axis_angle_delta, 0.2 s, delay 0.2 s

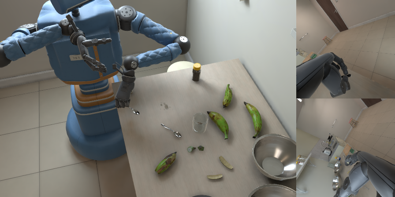R 515 95 433, 42 90 -3, 82 -40 -42, 96, tips 17 -13 122, 29 106 124, 6 107 125, -18 107 121. L 487 135 67, 0 0 -100, -83 55 0, 0, tips 17 -35 108, 24 -52 108, 6 -44 65, -13 -41 58. Camera 1473 66 1236, -64 13 -76, 24 97 -4

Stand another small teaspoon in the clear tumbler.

right position: 0.0 0.0 0.0; rotation: 0.54 -0.84 0.11 0.1
left position: 0.7 0.9 0.5; rotation: -0.61 -0.10 0.78 3.9; thumb: 0.1 -0.4 -0.2; index: 0.0 0.3 -0.1; middle: 0.0 0.0 0.1; ring: 0.0 0.0 0.0
